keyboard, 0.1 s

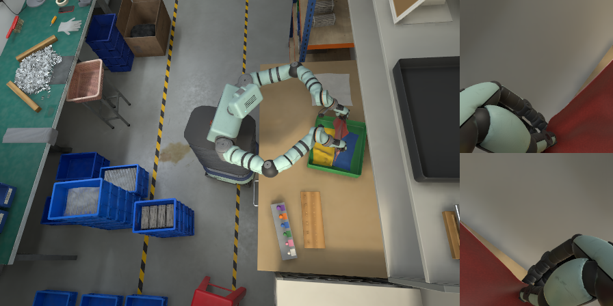R 415 1403 549, 29 95 -8, 91 -30 -27, 0, tips 13 33 104, 18 43 103, 4 41 106. L 454 1401 733, 26 96 -7, -92 27 26, 0, tips 17 -33 103, 18 -44 104, 3 -38 105. Base. Camera 1592, -12 92 37, 99 13 0

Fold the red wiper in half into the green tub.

R> d9 f3 s3 l1 L> d11 f2 s4 l1
